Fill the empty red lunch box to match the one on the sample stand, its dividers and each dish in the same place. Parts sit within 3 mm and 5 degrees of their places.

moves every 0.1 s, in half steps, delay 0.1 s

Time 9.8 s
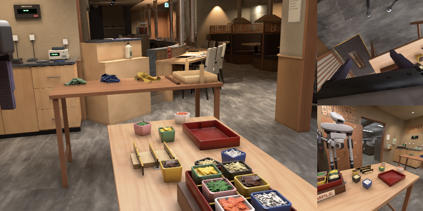C514 R440529351500600500502500600110e362506325

hold
B501502500
B503507500
B506515500
B509523500
B512530500
B514535500
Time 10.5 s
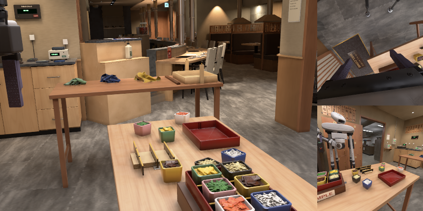C514 R443529358500600500502500600110e365506333

B515539500
B516541500
B517543500
B517542501
B516540501
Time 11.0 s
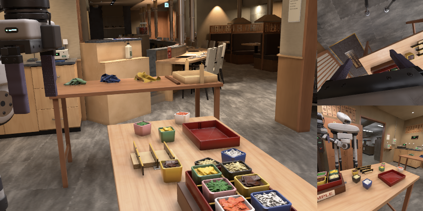C514 R451529378500600500502500600110e373506354

B514536500
B512532500
B510526500
B508519500
B505511500
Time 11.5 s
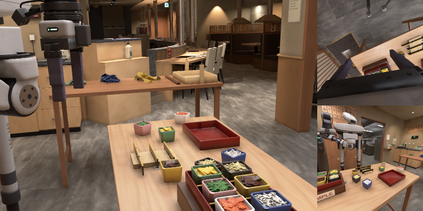C514 R458529395500600500502500600110e380506369

hold
hold
hold
hold
hold
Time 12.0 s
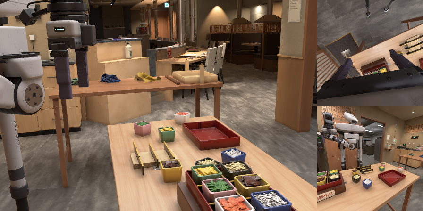C514 R459529396500600500502500600110e380506370

R518512517500510500460
R537526537500522500460
R556540555500534500460e557482493
R565548564500538500500e577492486
R568552571500542500500e593504482
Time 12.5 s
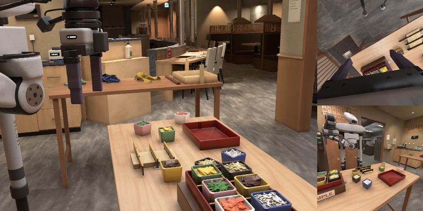C514 R467535404500600500519500598105e391502369

R564552573501542498460e593500491
R559552578501542498460e596508493
R553550581499542497460e591496501
R545552586501542498500e594502505
R536550590501542498500e594506510
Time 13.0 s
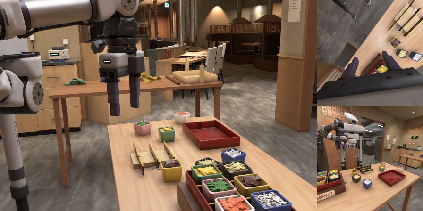C514 R482548423500600499552501585064e415502368

R525552593500542500500e601524509
R514550596500542500500e601530512
R502548598501542498500e593524519
R489544600501542498500e587518524
R479542598501542498500e584512534
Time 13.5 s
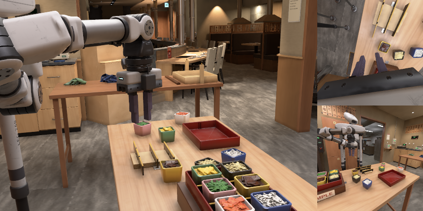C514 R486561447500600500579500561030e439507373

R475544596501544498500e580502541
R473550593500544500500e586512547
R474556586502542501500e582514549
R480562567503534499500e565514544
R487558543501524498500e542504531
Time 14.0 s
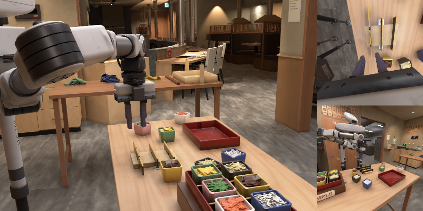C514 R480572468500600499595501532030e457509382

R494538519500514500500
R499514506
hold
hold
hold
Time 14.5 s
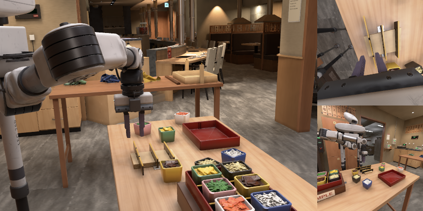C514 R478580474500600500598500520030e463510386

R502516504501500498488
R505534507
R507552508
R508562507
R504562505
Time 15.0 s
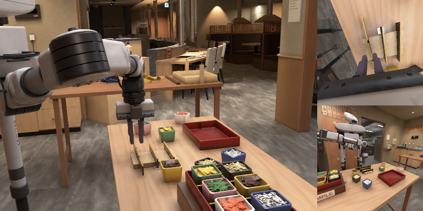C514 R480589475500600500598500520018e466513388

R502554501
R500536500
R500522500
R500510500
hold
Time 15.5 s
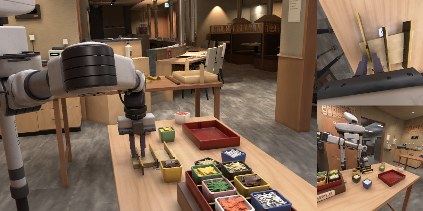C514 R480598476500600500598500520018e469517389

hold
R500500500500500500482
hold
hold
hold
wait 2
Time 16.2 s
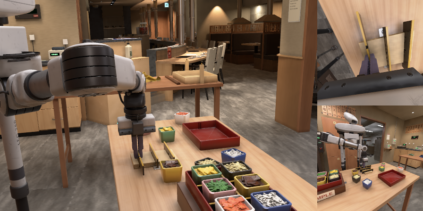C514 R480598476500600500598500520003e469517389

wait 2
R500468500
R504436505
R523416520
R547420538
R572446559497500501500
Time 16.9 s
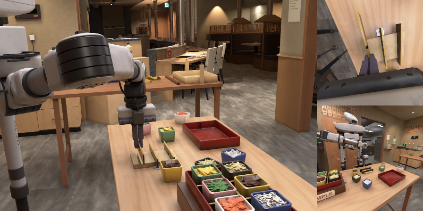C514 R483585478501600500598499520003e469511392

R587476570
R593496576
R594500577
R594502577498498499500
R596502578
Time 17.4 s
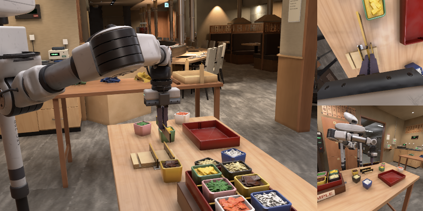C514 R505580496500600499598501520003e483512413

R596502578
R595500575499500497500
R595502575498500496500
R594502577
R596504578
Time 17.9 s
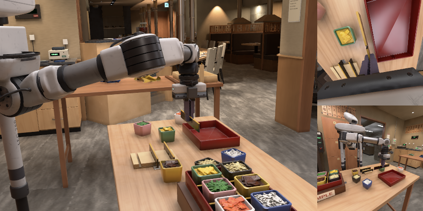C514 R529580515500600497598501521003e492517438

R592508573
R572528555499498497500
R546542536
R523536516
hold
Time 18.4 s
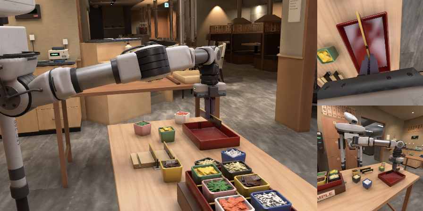C514 R546586529501600496598500522003e494524458

hold
hold
hold
R494500490499502502500
R489500482
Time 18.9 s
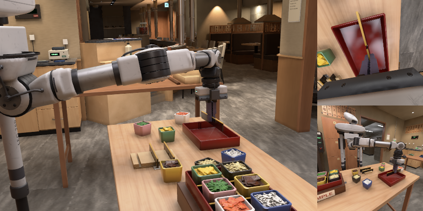C514 R546587529501600496598500522003e495524457

R489500480
R489502482
R493506489
R496506495
R500504500500502500500
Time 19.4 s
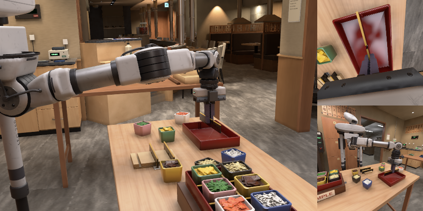C514 R544587525500600496598500521003e495523453

hold
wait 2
R500502500
R500504500
R500506500
R500508500
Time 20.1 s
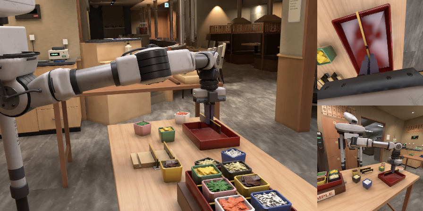C514 R544588526500600496598500520003e495524453

R500510500
R500510500
R499508502
R499506506
R498504508503500499500
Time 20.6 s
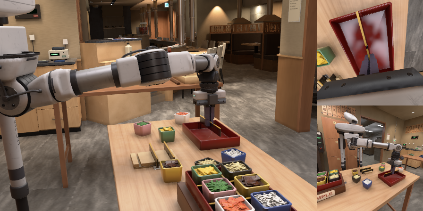C514 R544590526500600496598500520003e495525453

R500506504506500501500
R499510502506500501500
R500512500506500501500
R500514500
R500512500
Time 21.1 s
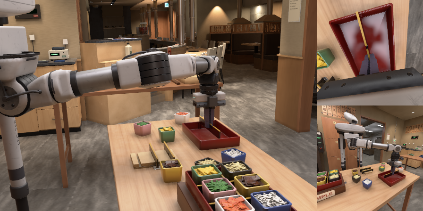C514 R544592527500600500598500521003e495527451

R500512500
R500512500
R500514500
R500512500
R500512500
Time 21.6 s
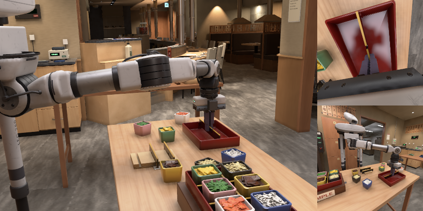C514 R544596527500600500598500521003e495528451

R500510500
R500510500
R500508500
R500506500
hold
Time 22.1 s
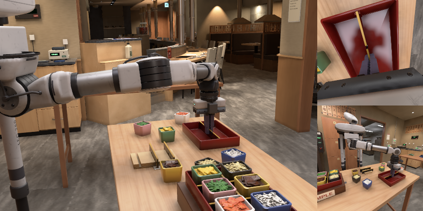C514 R544598527500600500598500521003e496529451

hold
R501502498500500500515
hold
hold
hold
hold
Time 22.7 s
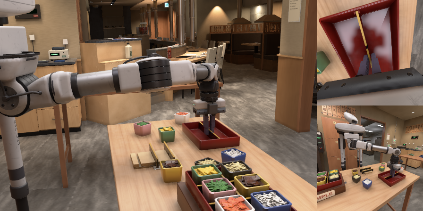C514 R544598526500600500598500521018e496530451

hold
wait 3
R498470499
R494444494500500500506
R477432468
R454444439
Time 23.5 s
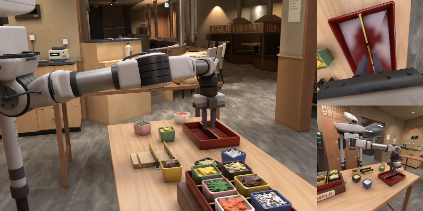C514 R542590524500600500598500521018e495525448

R439464417
R431480410
R429494407
R429498407
R430502405
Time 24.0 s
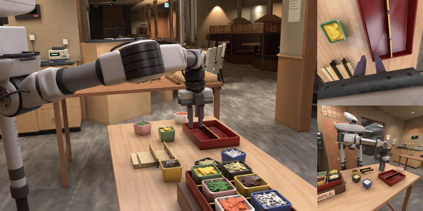C514 R527585505501600500598499521024e490518426

R429502407
R429504407
R431506410
R441514422
R454520439
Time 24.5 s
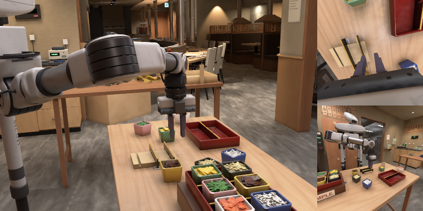C514 R509586480501600500598499521024e475514397

R474516465
hold
R498500499
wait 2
R500516500500500500494
R501532503
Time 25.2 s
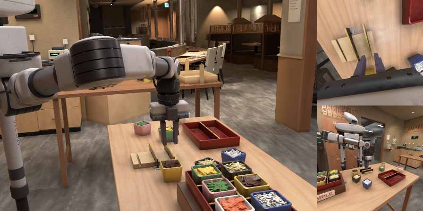C514 R505588476500600500598500521024e472515393

R499544502
R499542502
R500534500
R500520500
R501508498
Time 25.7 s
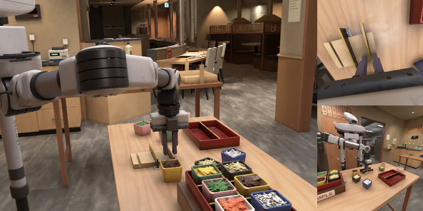C514 R505597476500600500598500521018e474520394

R500502500
hold
R500500500500500500482
hold
hold
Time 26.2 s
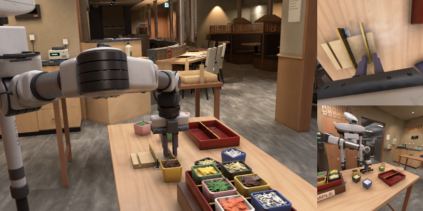C514 R505598476500600500598500521016e474520394

hold
hold
hold
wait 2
R500472500500502500500
R502444501500504500500
